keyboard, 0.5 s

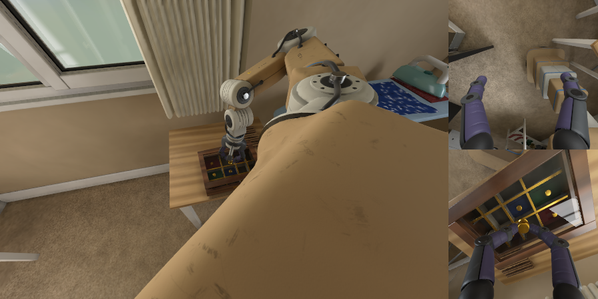R 29 541 347, -6 100 2, -96 -7 28, 15, tips 0 -15 145, 0 16 146. L -419 333 -155, 0 100 0, 53 0 85, 126, tips 0 75 146, 0 -74 147. Base. Head -58 54. Camera 653, 0 81 59, 100 0 0

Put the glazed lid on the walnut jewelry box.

R> d3 f11 s3 x15
